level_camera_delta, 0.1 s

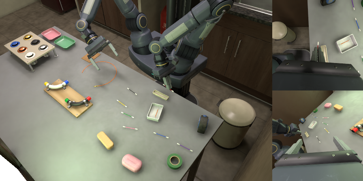R -202 736 867, 54 50 -68, -84 43 -35, 110. L 108 840 764, 25 90 -36, -76 -6 -65, 2. Camera 901, -5 75 66, 100 7 0

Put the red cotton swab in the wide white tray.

R500500499500500500500 L488497481501518499498
